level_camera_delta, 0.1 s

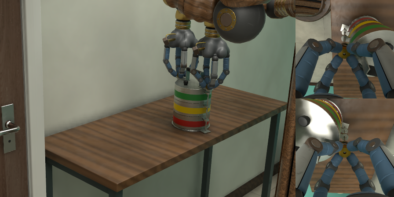R 149 518 1901, 0 100 0, -12 0 99, 19, tips 0 -19 178, 19 0 178, 0 19 177, -19 0 177. L 248 517 1756, 0 100 0, -99 0 -11, 19, tips 0 19 177, 20 0 177, 0 -20 177, -19 0 176. Camera 711, 1 32 95, 100 -4 0

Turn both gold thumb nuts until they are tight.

R500504500500505500484t500517491i477500485m500478486r522500486 L500505500500505500484t500488492i480500488m500520488r519500488
